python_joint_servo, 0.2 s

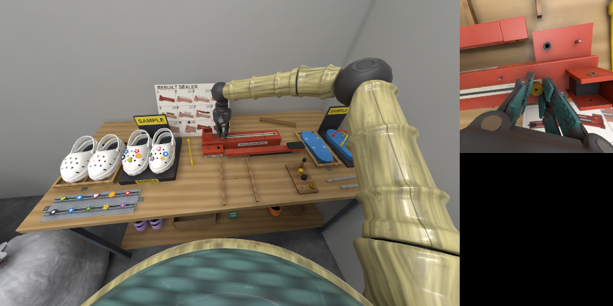R joints 109 13 64 84 -69 -71 -102, 801 94 85, 1 0 -100, 25 97 0, 20. Torso joints 579. Base. Camera 131 6 610, 70 5 -71, 7 -100 0
arm.servo_j([1.894, 0.218, 1.120, 1.459, -1.204, -1.246, -1.784])
arm.gripper.move(0.020)
torso.move(0.579)
base.move(0.000, 0.000, 0.000)

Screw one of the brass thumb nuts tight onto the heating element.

arm.servo_j([1.925, 0.202, 1.076, 1.460, -1.163, -1.219, -1.351])
arm.gripper.move(0.016)
